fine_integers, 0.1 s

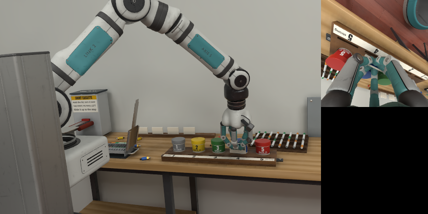R 501 -416 64, 21 6 -98, 35 93 13, 10, tips 0 -13 145, 6 -3 142, 9 9 144, -9 11 144, -14 -3 145. Base. Camera -590 -599 427, 91 38 -18, 37 -92 -9
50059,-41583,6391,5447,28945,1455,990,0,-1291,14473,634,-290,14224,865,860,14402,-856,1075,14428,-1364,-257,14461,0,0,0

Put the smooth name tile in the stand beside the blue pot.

50103,-41635,6243,5474,29033,1393,0,0,-745,14182,281,-72,13992,245,332,13975,-318,438,13940,-427,-144,13950,-4,-25,2
